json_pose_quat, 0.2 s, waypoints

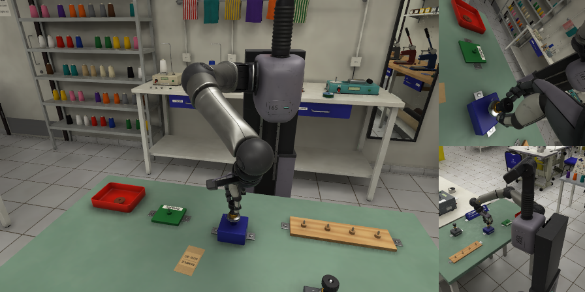R 489 -153 98, 0 0 -100, -97 -24 0, 34, tips 12 16 105, 20 63 106, 5 63 105, -8 34 55. Base. Camera 1029 -160 501, -91 -5 -42, -5 100 0
{"arm": {"position": [0.489, -0.153, 0.098], "rotation": [0.002, -0.789, 0.615, 0.000], "gripper": 0.034, "thumb": [0.012, 0.016, 0.105], "index": [0.020, 0.063, 0.106], "middle": [0.005, 0.063, 0.105], "ring": [-0.008, 0.034, 0.055]}, "base": [0.000, 0.000, 0.000]}

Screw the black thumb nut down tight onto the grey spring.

{"arm": {"position": [0.488, -0.153, 0.098], "rotation": [0.002, -0.943, 0.333, 0.001], "gripper": 0.035, "thumb": [0.012, 0.015, 0.105]}}
